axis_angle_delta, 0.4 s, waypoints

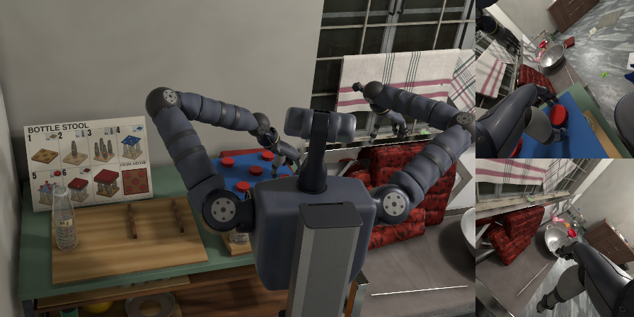R 523 -397 303, 0 0 -100, 38 -92 0, 96, tips 15 -12 123, 21 106 124, 4 106 125, -12 107 122, -28 104 102. L 370 -21 252, 0 0 -100, -18 98 0, 54, tips 15 -12 124, 24 -81 125, 6 -81 125, -10 -40 66, -22 -39 60. Base. Camera -1090 390 1255, 84 -14 -53, -14 -99 5

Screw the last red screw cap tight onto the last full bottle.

right position: -0.1 0.0 0.0; rotation: 0.65 -0.24 -0.72 0.5; thumb: 0.0 0.0 0.0; index: 0.0 0.0 0.0; middle: 0.0 0.0 0.0; ring: 0.0 0.0 0.0
left position: -0.1 -0.1 0.0; rotation: 0.00 -0.27 -0.96 0.8; gripper: 4.2; thumb: 0.0 -0.6 0.0; index: 0.0 0.7 0.0; middle: 0.0 0.7 0.0; ring: 0.0 -0.1 -0.1; little: 0.0 0.0 0.0
base: 0.0 0.0 0.0
